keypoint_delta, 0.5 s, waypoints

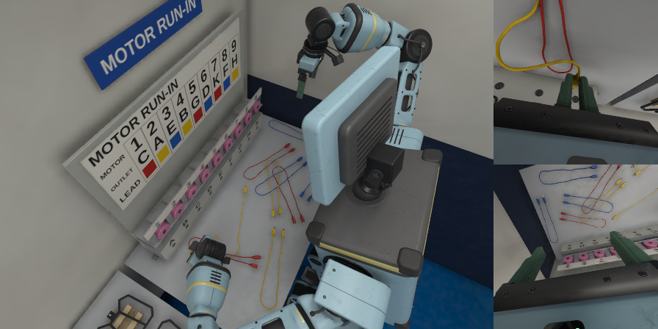R 204 617 758, 0 100 0, -49 0 -87, 110. L -205 1052 312, -43 87 25, -49 0 -87, 12. Base. Camera 1910, 0 83 57, 100 1 0

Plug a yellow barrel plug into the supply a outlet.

R500500501 L453499510506500508494500487 B500500500
